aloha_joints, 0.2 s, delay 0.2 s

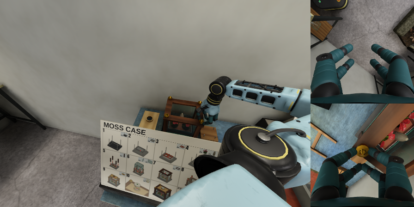R joints 79 121 -95 123 87 -75 12, 251 -503 202, 0 0 -100, 98 -17 0, 18, tips 19 -16 130, 19 18 131, -19 4 127, -19 -6 127. L joints 124 76 -123 103 -82 88 109, 444 393 297, 1 0 -100, 10 100 0, 36, tips 19 26 131, 19 -26 131, -19 -26 131, -19 26 131. Torso joints 795. Base. Head -39 44. Camera 115 -52 699, 56 -45 -70, -62 -78 0
[2.167, 1.320, -2.145, 1.798, -1.435, 1.541, 1.908, 0.32, 0.019, 0.026, 0.131, 0.019, -0.026, 0.131, -0.019, -0.026, 0.131, -0.019, 0.026, 0.131, 1.372, 2.107, -1.650, 2.146, 1.516, -1.304, 0.217, 0.16, 0.019, -0.016, 0.130, 0.019, 0.018, 0.131, -0.019, 0.004, 0.127, -0.019, -0.006, 0.127, 0.795, 0.000, 0.000, 0.000, -0.675, 0.769]

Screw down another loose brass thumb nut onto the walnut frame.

[2.167, 1.319, -2.144, 1.797, -1.434, 1.541, 1.908, 0.32, 0.019, 0.026, 0.131, 0.019, -0.026, 0.131, -0.019, -0.026, 0.131, -0.019, 0.025, 0.131, 1.385, 2.166, -1.668, 2.220, 1.502, -1.305, 1.319, 0.03, 0.018, 0.009, 0.118, 0.019, -0.020, 0.108, -0.019, -0.021, 0.109, -0.019, 0.019, 0.110, 0.794, 0.000, 0.000, 0.000, -0.674, 0.769]
